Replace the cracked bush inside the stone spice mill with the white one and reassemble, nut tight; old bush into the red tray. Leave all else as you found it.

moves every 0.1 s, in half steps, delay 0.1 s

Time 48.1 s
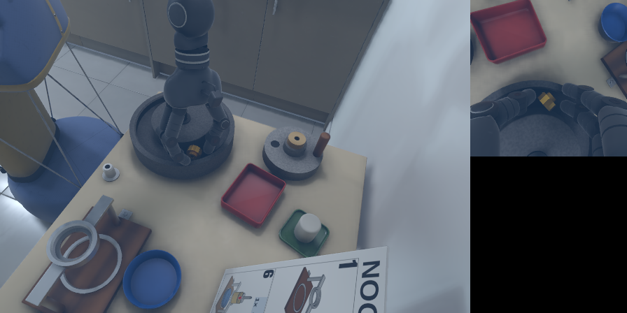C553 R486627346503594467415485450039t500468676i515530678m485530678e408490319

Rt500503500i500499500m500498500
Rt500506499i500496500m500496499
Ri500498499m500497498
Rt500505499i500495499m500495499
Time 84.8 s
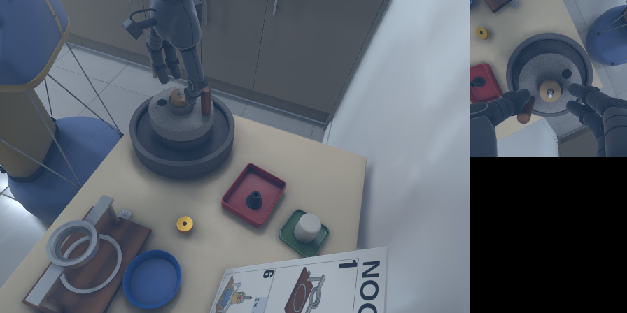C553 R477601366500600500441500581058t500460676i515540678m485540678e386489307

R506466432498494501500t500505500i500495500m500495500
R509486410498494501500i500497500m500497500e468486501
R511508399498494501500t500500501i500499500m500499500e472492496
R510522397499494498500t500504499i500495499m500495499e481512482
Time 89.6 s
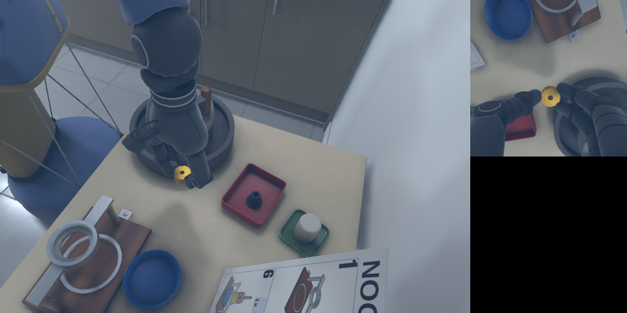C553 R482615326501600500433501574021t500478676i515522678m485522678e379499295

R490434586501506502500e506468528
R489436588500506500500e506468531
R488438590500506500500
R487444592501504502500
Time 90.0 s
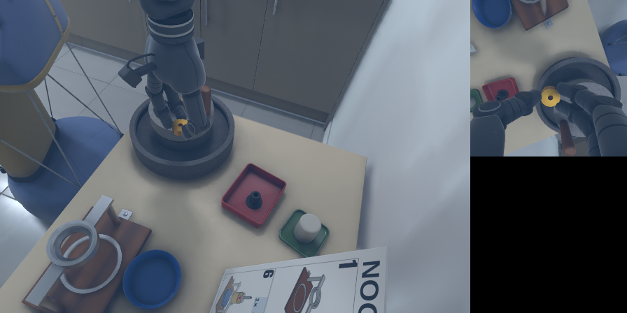C553 R480602344501600499436501577021t500478676i515522678m485522678e380491302

R487452592501504502500
R489468581501506502500
R490484566503506500500
R494502542503506500500
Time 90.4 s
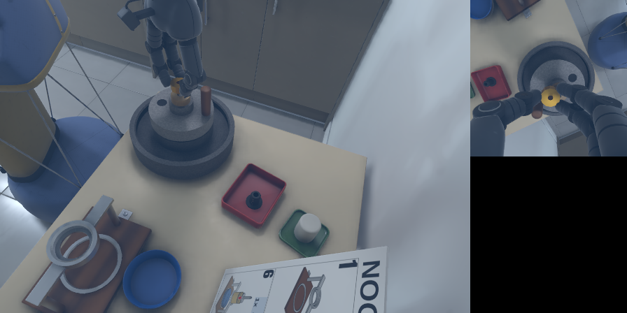C553 R478594362500600499439501579021t500478676i515522678m485522678e382484310

R497514520
R499512508500502500500
R498504504
hold
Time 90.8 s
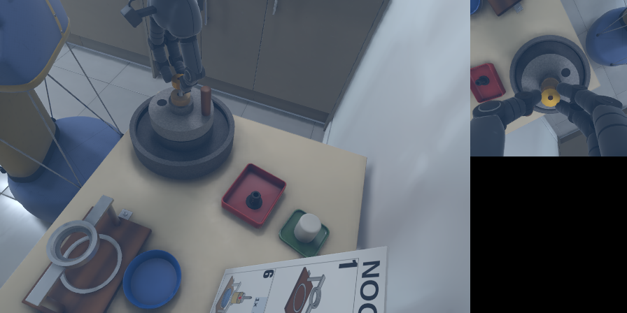C553 R478597366500600499441500581021t500478676i515522678m485522678e384484311

R497496502502500499500
hold
hold
hold
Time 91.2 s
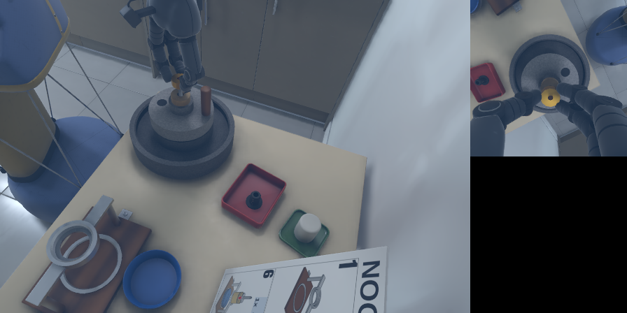C553 R477597366500600500441500581021t500478676i515522678m485522678e384484311

R497498502
R497500502
R498504501
R498506501
R498508501
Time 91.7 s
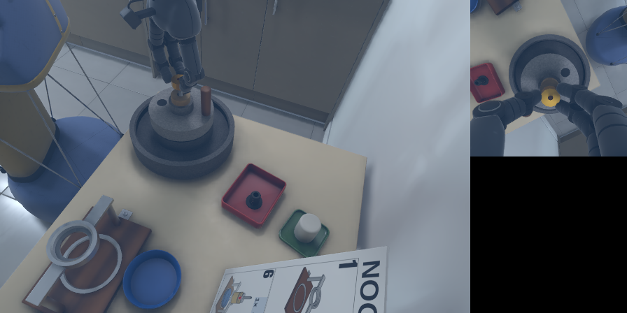C553 R477597366500600500441500581021t500478676i515522678m485522678e384485310

R497508502
R497508502
R500508503
R500504503
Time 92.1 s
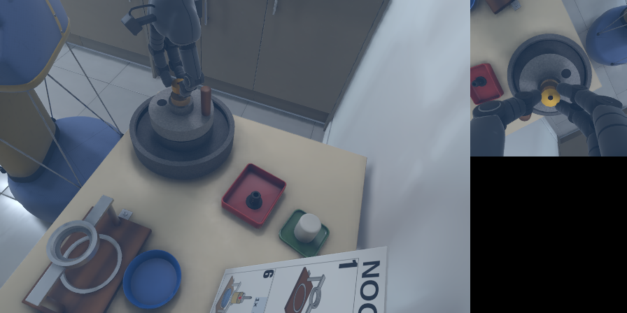C553 R477600366500600500441500581021t500478676i515522678m485522678e385486310

hold
hold
R498496501500532500500
R496496501500564500500e510524480
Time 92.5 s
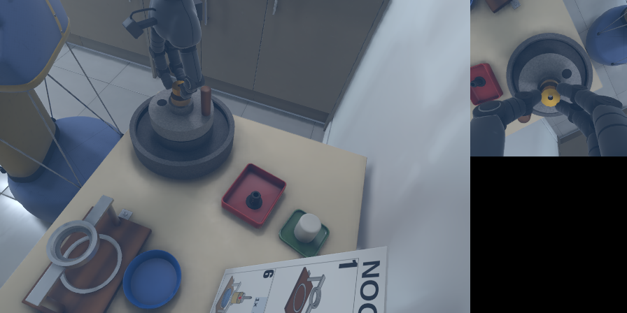C553 R477601366500600500441500581021t500478676i515522678m485522678e386486310

R496496501500582500500e514536472
R496496501500592500500
R496496501497598500500e509524483
R497496502497598500500
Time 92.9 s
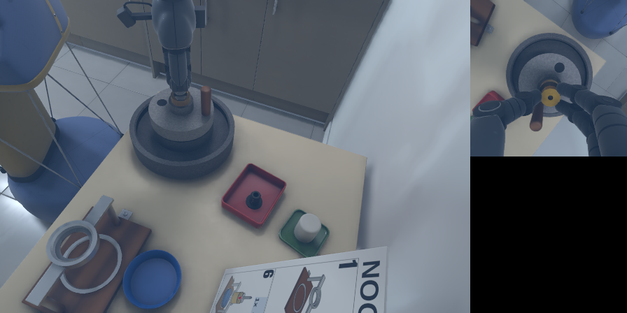C553 R477601366500600501492499600021t500478677i515522678m485522678e387491305

R497496502500598500500
R497496502500598500500
R497496502500592500500t500505498i500495498m500496498
R497496502498584501500t500501500i500499500m500499500e503500500
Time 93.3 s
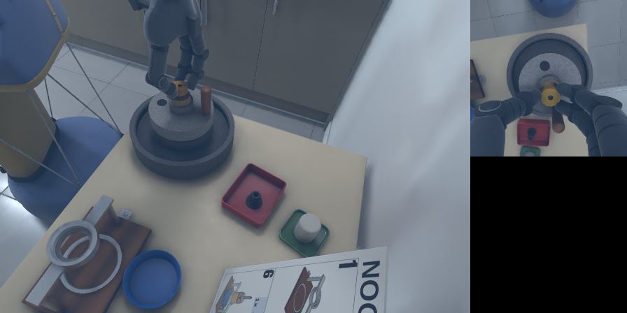C553 R477601366500600500560500580021t500478677i515522678m485522678e388494303

Rt500499500i500501500m500501500
R498496501500478500500t500497500i500503500m500503500
R500498500500422500500t500496500i500504500m500504500
R500498500500402500500
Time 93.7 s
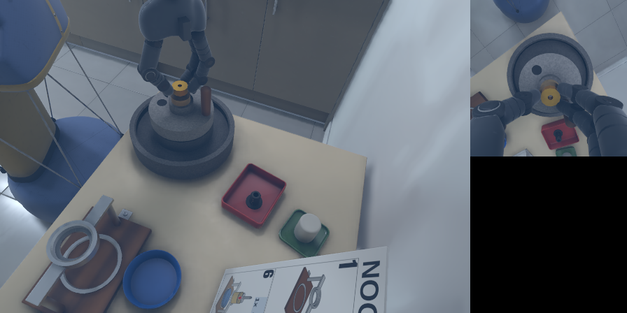C553 R476601366500600500584500555024t500476677i515523679m485523678e388493304

R501496502500400500500t500498500
R500496500500400500500m500500499
R500496503502400499500m500499500e495494504
R500498503502400499500
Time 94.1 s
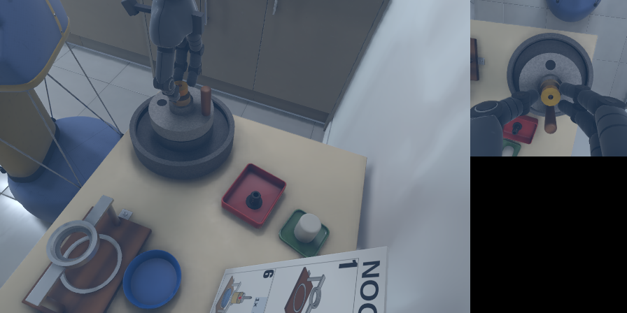C553 R477601366500600500520500598031t500473677i515526679m485526678e387489307

R500498503500400500500i500500499
R500496503499402498500t500506500i500494500m500495500
R500496503500400500500i500494500m500495500e496492508
R500496503500418500500t500506500m500495500e500504497
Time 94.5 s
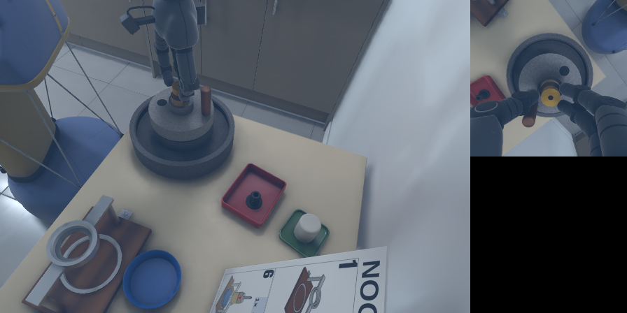C553 R477601366500600500450500586029t500474677i515526678m485525678e386486310

R498498501500490500500t500502499i500499499m500499499e508520484
R496498501500560500500t500506497i500496498m500496498e507526477
R496498501500594500500t500509496i500494497m500493497
R496496501499600498500i500493498m500492498
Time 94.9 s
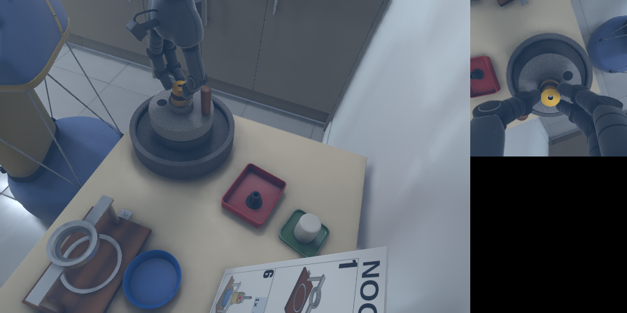C553 R477601366500600500439500579023t500477677i515522678m485523678e387488308

R497496502499600498500t500509497i500493498m500491498
R497496502500600500500e509520486
R497496502500600500500
R497496502500600500500
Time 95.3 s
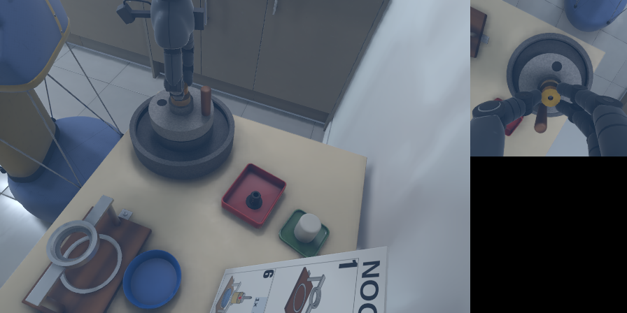C553 R477601366500600500507500600021t500478676i515521678m485522678e387491305

R497496502498600501500t500507498i500495499m500494498e509520488
R497496502498600501500t500502499i500498499m500498499
R497496502500594500500t500499500i500501500m500501500
R498496501500532500500t500498500i500502500m500502500e497494502
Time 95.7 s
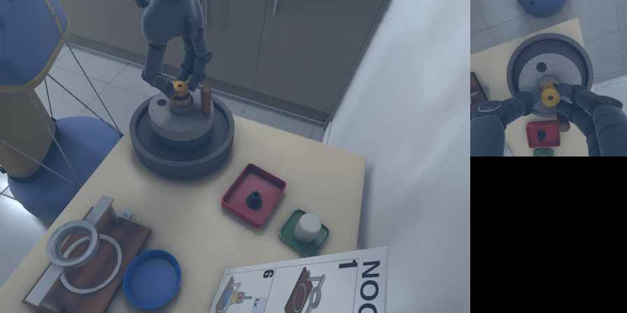C553 R477601366500600500572500569022t500478676i515522678m485522678e389494303

R500498500500456500500t500497500i500503500m500503500
R500496500500412500500
R500496500500402500500m500502500
R500496500500400500500t500499500
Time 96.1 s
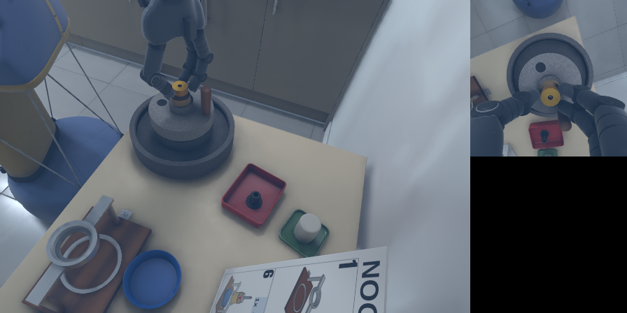C553 R477601366500600500563500578028t500474677i515525678m485525678e388492305

R500498503500400500500t500499500
R500498503500400500500e496492505
R500496503502400499500
R500496503502402499500t500502500i500498500m500498500
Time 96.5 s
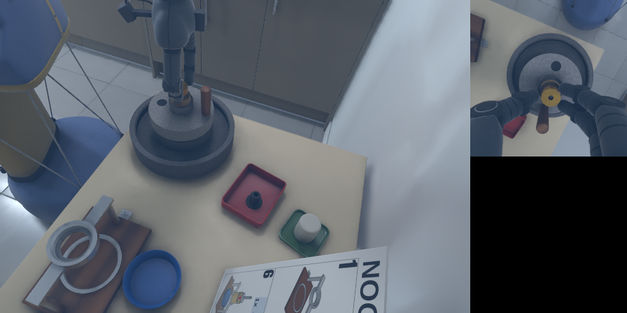C553 R477601366500600500494500600030t500473677i515525678m485526678e387488308

R500496503500402500500t500505500i500495500m500495500
R500498503500400500500m500495500
R500496503499444498500t500505500i500495500m500495500e504508492
R498496501499522498500t500503499i500498499m500498499
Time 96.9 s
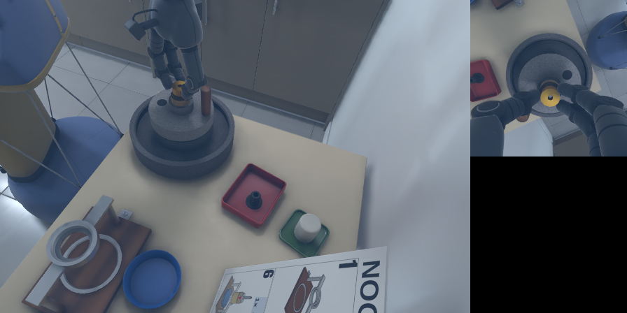C553 R478601366500600500429500571024t500476677i515522678m485523678e386485311

R496498498500578500500t500506497i500496498m500496498e511530474
R496498501500598500500t500508496i500494497m500493497
R496498501500600500500m500492497
R496496501499600498500i500493498
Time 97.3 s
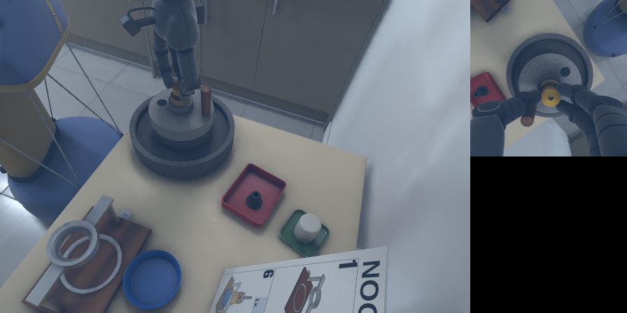C553 R477601366500600500461500592022t500478676i515522678m485523678e387489307

R496496501497600500500i500494498
R497496502498600501500e509520486
R497496502500598500500
R497496502500600500500t500504499i500497499m500496499
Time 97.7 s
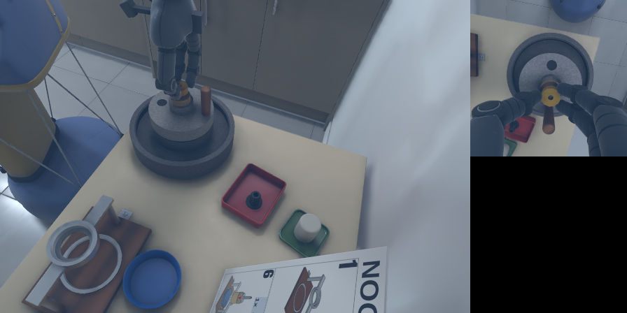C553 R477601366500600500532500595022t500478676i515521678m485522678e388492305

R495496504500600500500t500501500i500499500m500500501
R497496502500576500500t500499500i500501500m500502500
R498496501500502500500t500498500i500503500m500503500e498490507
R500496500500434500500e495482514
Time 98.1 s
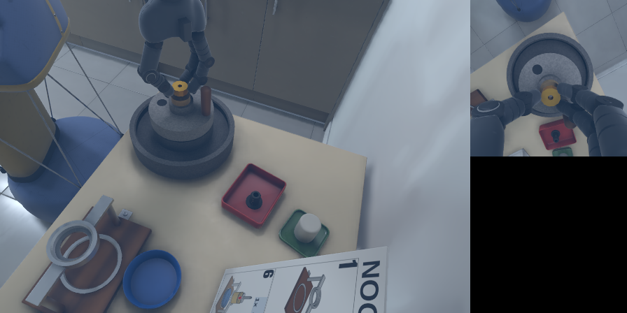C553 R476601366500600500584500554024t500477676i515523678m485524678e388494303

R498496501500404500500
R498498501500400500500
R501498502500400500500
R501496502500402500500t500499500
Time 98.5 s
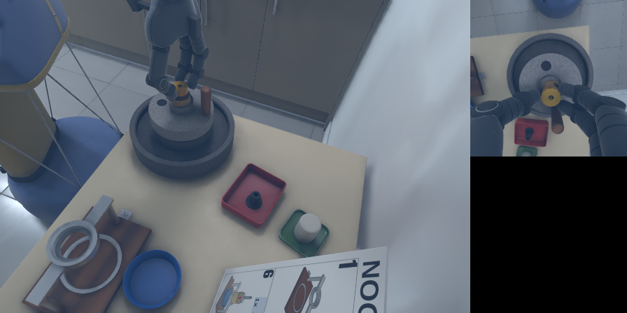C553 R477601366500600500540500591027t500475676i515525678m485526678e387490306

R500496503500402500500t500498500i500501500e496492505
R500496503502400499500
R500498503502402499500t500503500i500497500m500496500
R500498503500408500500i500496500m500495500
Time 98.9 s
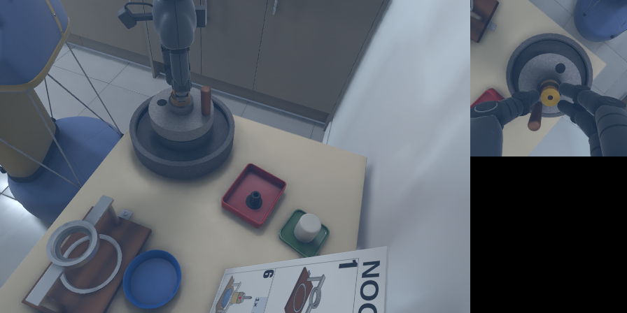C553 R477601366500600500479500598029t500474676i515525678m485526678e386487309

R500496503499422498500t500504500m500495500
R500496503499452498500t500499500i500496500m500500499
Rt500502499i500499499m500498499
R498498501500498500500t500505498i500496498m500495498
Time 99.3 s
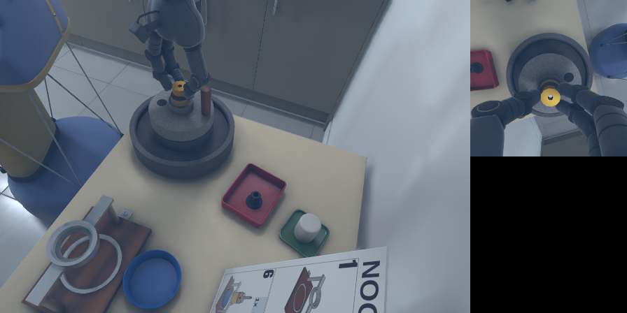C553 R478601366500600500425500566024t500476676i515523678m485523678e385484312

Rt500507498
R498496501500506500500i500495499
R496496501500540500500t500505499m500495499
R496496501500576500500e507528477
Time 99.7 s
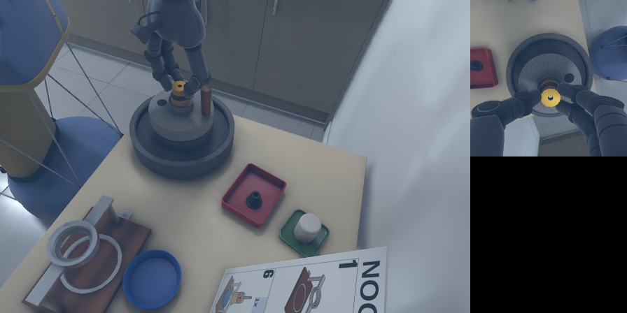C553 R478601366500600500425500566022t500478676i515522677m485522678e385484312

R496496501499594498500m500494499e513540468
R497498500499598498500t500507497i500495498m500493498
R496498501500600500500t500508497i500494498
R497496502500600500500m500492497
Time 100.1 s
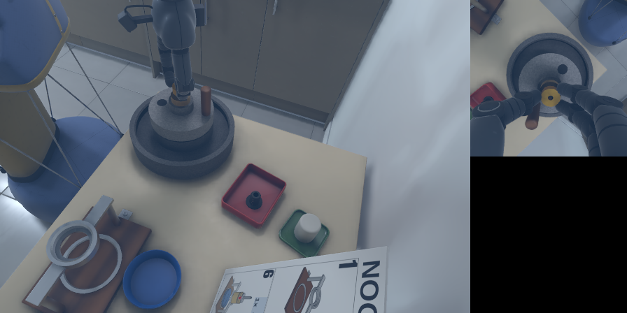C553 R477601366500600500469500595022t500478676i515522678m485522678e387489307

R497496502498600501500e510520487
R497496502498598501500
R497496502500598500500t500505498i500495498m500495498
R497496502499600498500t500501500i500499500m500499500
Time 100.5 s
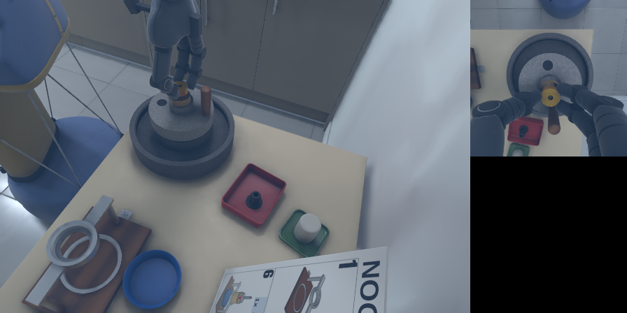C553 R477602366500600500548500588021t500478676i515522678m485522678e388493305

R497496502500580500500t500499500i500501500m500501500
R498496501500510500500t500498500i500502500m500502500e499492506
R500498500500440500500t500498500i500503500m500503500
R498496501500406500500m500502500
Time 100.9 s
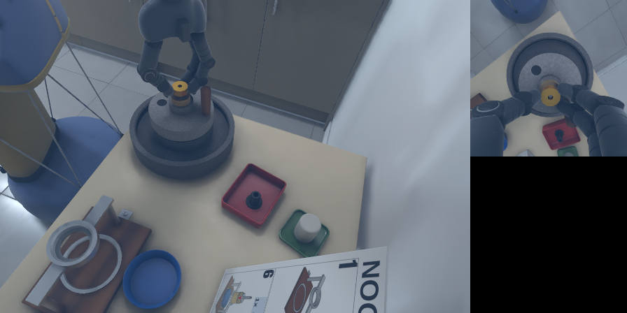C553 R477601366500600500585500553024t500477676i515523678m485523678e388493304

R498498501500400500500
R501498502500400500500t500499500
R501496502500400500500t500498500
R500496503500400500500m500501500
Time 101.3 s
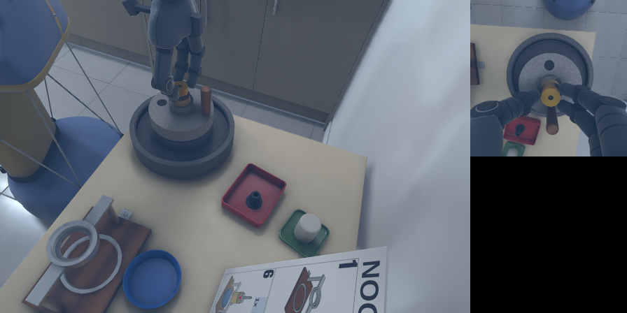C553 R477602366500600500526500597028t500475676i515526678m485525678e387489307

R500496503500400500500e496494505
R500498503500400500500t500504500i500496500m500496500
R500498503502400499500m500495500
R500496503502406499500i500496500
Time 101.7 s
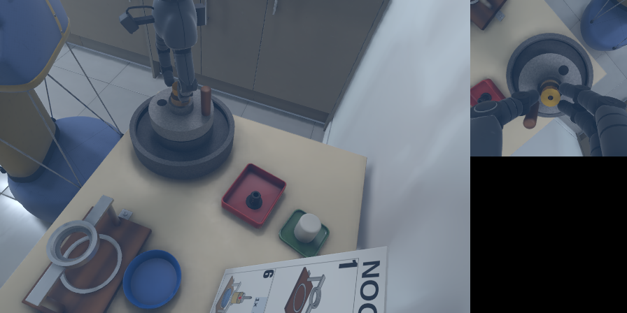C553 R477602366500600500454500589029t500474676i515525678m485525678e386486310

R498496501500466500500t500499500i500499500m500499500e504512489
R498496501500544500500t500503499i500497499m500497499
R497498500500588500500t500508497i500495498m500495498
R496496501497600500500i500494498m500494498
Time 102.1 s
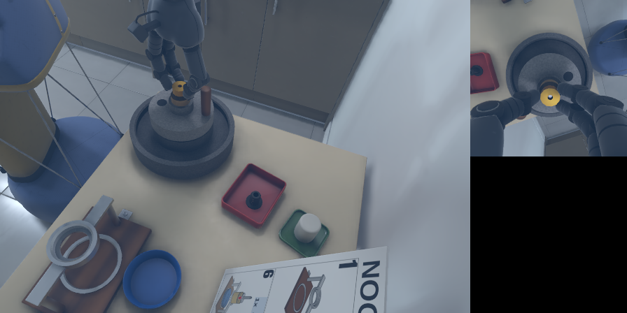C553 R478601366500600500435500576024t500476676i515523678m485523678e386487309

R497498502497600500500t500507497i500493498m500492497e509522483
R497496502500600500500t500508498i500493498m500491497
R496496501500600500500
R496496501500600500500m500492498
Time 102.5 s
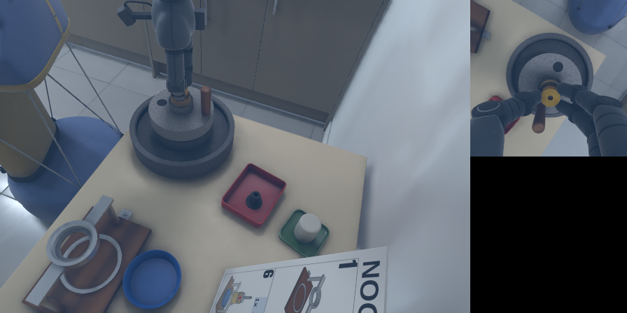C553 R477602366500600500502500600021t500478676i515522678m485522678e387490306

R497496502499600498500t500507498i500494498m500493498
R497498502499600498500t500503499i500497499m500497499e509520486
R497498502498600501500t500500499i500501500m500501500
R498496501500556500500t500498500i500502500m500502500e503500500
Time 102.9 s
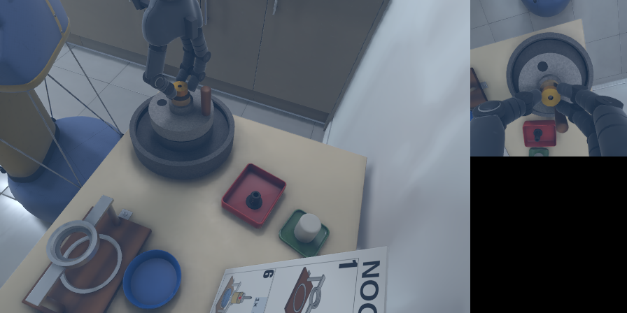C553 R477602366500600500568500573021t500478676i515522678m485523678e388493304

R498498501500478500500t500497500i500503500m500503500
R498496501500420500500
R498496501500402500500m500501500
R501496502500400500500
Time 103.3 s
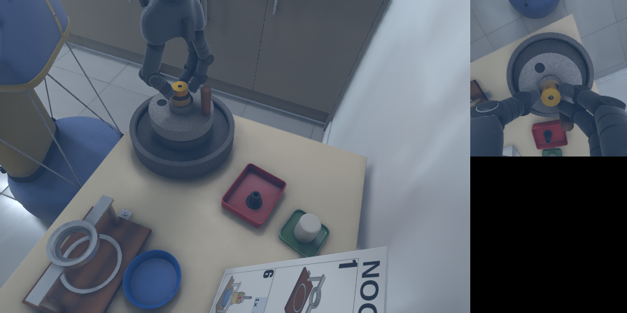C553 R477602366500600500567500575027t500475676i515525678m485525678e388491305

R501498502500400500500t500499500
R501498502500400500500t500498500
R500496503500400500500
R498496501500402500500e496492508
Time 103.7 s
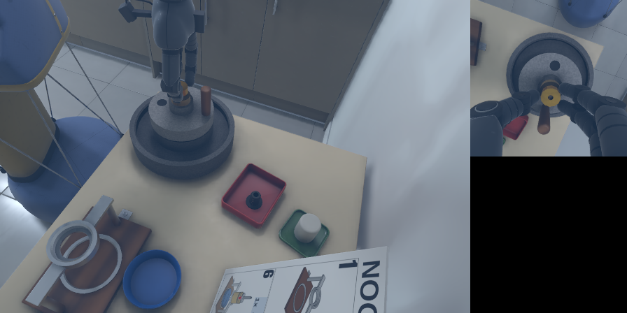C553 R477602366500600500500500600029t500474676i515525678m485526678e386487309

R500496503500402500500t500504500i500496500m500495500
R500498503500402500500
R500496503500424500500i500496500m500495500e502502499
R498496501500496500500t500499500i500499500m500499500
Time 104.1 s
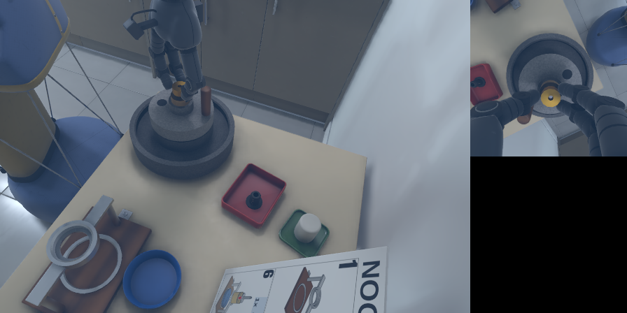C553 R478602366500600500434500575025t500476676i515523678m485523678e386484312

R497498500500564500500t500503499i500498499m500497499e508528474
R496498501500596500500t500507497i500495498m500494497
R497498502499602498500t500509497i500493498m500492497
R497496502499602498500m500492497
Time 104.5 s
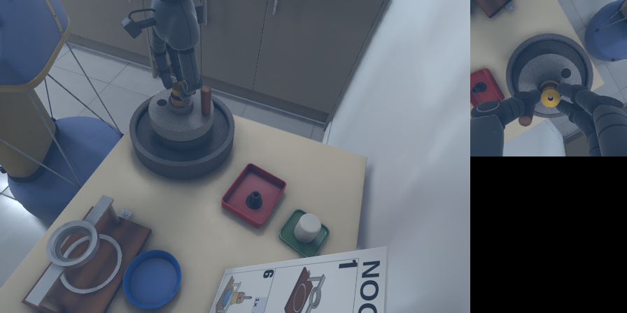C553 R477602366500600500455500589023t500477676i515522678m485523678e386488308

R497496502500600500500m500492498
R497496502500600500500
R498496501500600500500e508522484
R497496502497600500500t500505499i500496499m500494499
